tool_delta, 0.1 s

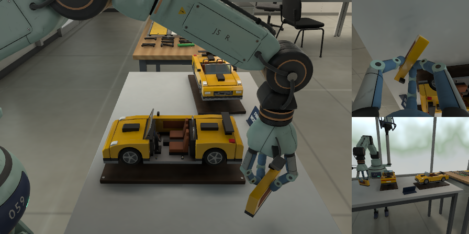R 184 423 477, 1 100 0, -77 0 63, 15, tips 0 -22 146, 8 10 142, -6 10 142. Base. Camera 550, 0 49 87, 100 0 0

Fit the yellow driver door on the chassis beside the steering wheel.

R501513474499500540485t500518492i491489493m507488493
